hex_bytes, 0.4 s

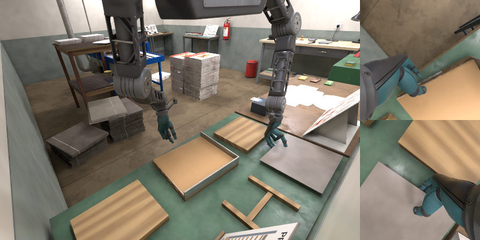R 485 610 727, 50 65 -57, -44 76 48, 34, tips 15 24 124, 24 75 125, 6 69 126, -10 40 66. L -59 582 777, 47 56 -68, 39 -82 -41, 17, tips 15 -24 124, 15 -69 126, 6 -44 74, -10 -40 66. Base. Camera 1465, -2 51 86, 100 4 0

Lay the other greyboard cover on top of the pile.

80476A78A8C48027FAB567F68408008008008008008137FA8008008004B1790721807810817CA5800800800800800800800800800800800800800800800
